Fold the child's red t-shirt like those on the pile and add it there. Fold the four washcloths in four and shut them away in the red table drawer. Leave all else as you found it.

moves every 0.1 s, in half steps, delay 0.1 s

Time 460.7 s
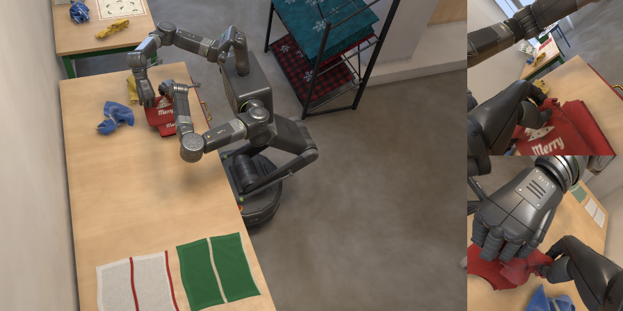C552 R416862611491598518546521413003t518542623i516561626m504558626r487552622l473553609e432823693 L440863625488597523544525414007t516460623i522436626m504438626r487443623l472444610e474830517

R465500492 L465500492
R465498492 L465498492
R468502493 L468500493
R474500495 L474500495
R479502496 L479502496
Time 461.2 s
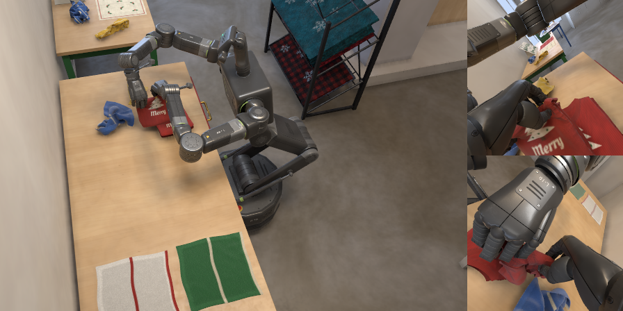C552 R407863610491598518546521413003t518542623i516561626m504558626r487552622l473553609e430823688 L431863623488597523544525414007t516460623i522436626m504438626r487443623l472444610e473832519

R488502500 L490502499
R496504500 L496506500
R500508500 L501510502
R501514502 L501514502
R501520502 L501518502
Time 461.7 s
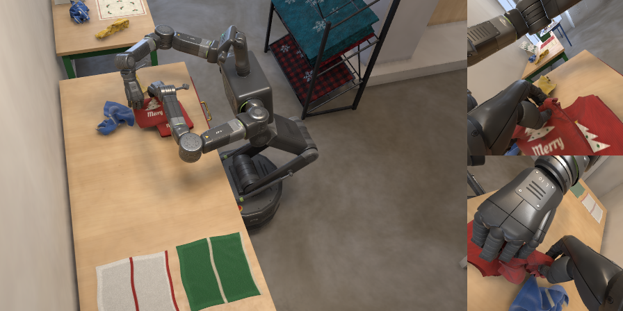C552 R404865610490598518545521413003t518542623i516561626m504558626r487552622l473553609e430824687 L428865623488597523544525414007t516460623i522436626m504438626r487443623l472444610e473834519

R501522502 L501522502
R503520501 L503518501e500508500
R503514501 L503514501e501504497
R502506499 L502506499
hold
